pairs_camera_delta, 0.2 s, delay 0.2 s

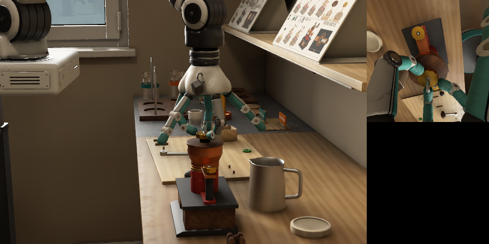R 45 29 1233, 1 98 22, -44 -19 88, 35, tips 0 -25 133, 113 -36 129, 15 21 132, -15 21 132, -113 -37 129. Base. Camera 488, -1 -97 -22

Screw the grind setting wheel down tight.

position x=+0 y=+1 z=+1 rotation rx=+0.1 ry=+6.6 rz=+1.6 grip=-16 thumb thumb_x=+0 thumb_y=+4 thumb_z=-3 index index_x=-2 index_y=+0 index_z=+2 middle middle_x=-2 middle_y=-4 middle_z=-2 ring ring_x=+2 ring_y=-3 ring_z=-2 little little_x=+3 little_y=+1 little_z=+3 | base forward=+0 left=+0 turn_left=+0.0
